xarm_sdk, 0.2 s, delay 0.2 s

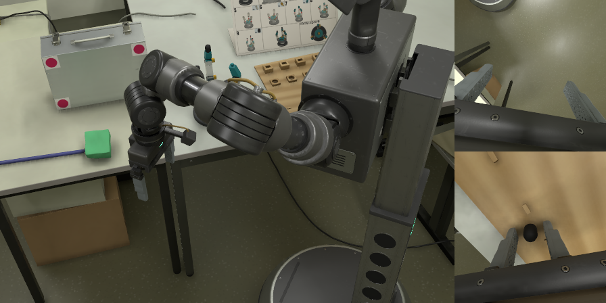R 164 -513 23, -1 0 -100, 40 -91 0, 40. L 359 455 483, 0 0 -100, 0 100 0, 110. Base. Camera -198 1213 1494, 31 -63 -71, -91 -42 -3
right.set_servo_cartesian([163.9, -513.3, 23.2, -179.9, 0.3, 23.8])
right.set_gripper_position(309)
left.set_servo_cartesian([358.8, 455.3, 483.5, -180.0, 0.0, 180.0])
left.set_gripper_position(850)
base.move(0.0, 0.0, 0.0)

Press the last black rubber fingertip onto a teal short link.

right.set_servo_cartesian([164.5, -513.2, 23.1, -179.9, 0.2, 23.8])
right.set_gripper_position(0)
left.set_servo_cartesian([358.8, 455.3, 483.4, -180.0, 0.0, 180.0])
base.move(0.1, -0.1, 0.0)
